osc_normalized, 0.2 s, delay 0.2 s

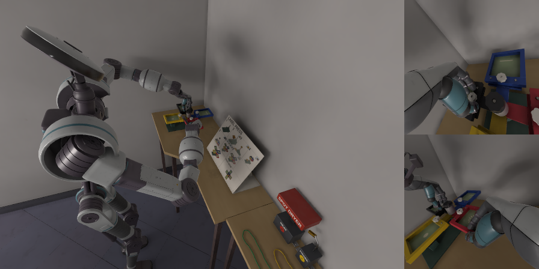R 592 364 94, -25 70 -67, 94 33 0, 1, tips 24 41 153, 27 70 155, 9 56 78. L 642 604 115, 0 0 -100, -77 -64 0, 33, tips 21 -31 153, 34 -85 155, 9 -85 155. Base. Camera 200 -827 1019, 30 72 -62, 93 -36 3

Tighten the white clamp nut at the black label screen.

[0.000, 0.000, 0.000, 0.000, 0.000, 0.000, 1.00, 0.000, 0.000, 0.000, 0.000, 0.000, 0.000, 0.000, 0.000, 0.000, 0.000, 0.000, 0.000, 0.000, 0.000, 0.000, 0.64, 0.000, -0.006, 0.000, 0.000, 0.006, 0.000, 0.000, 0.012, 0.000, 0.000, 0.000, 0.000]
